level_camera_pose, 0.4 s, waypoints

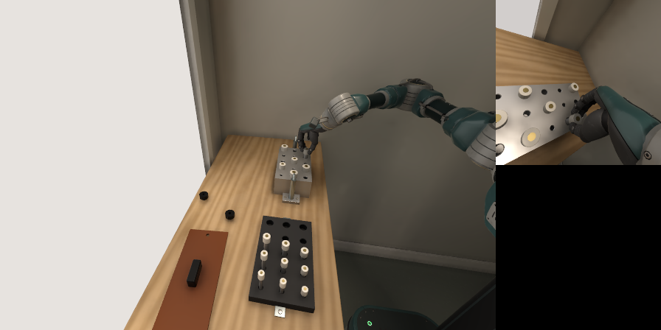R 216 475 752, 1 100 1, -56 0 83, 14, tips 16 30 124, 24 59 126, 6 61 125, -10 43 56, -22 42 51. Base. Camera 1439, -1 59 81, 100 1 0
R554619438501600501444500583014t500500500i500500500m500500500r500500500l500500500 B500500500

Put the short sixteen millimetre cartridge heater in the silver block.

R554621438501600501444500583000t502517495i498490497m500492497
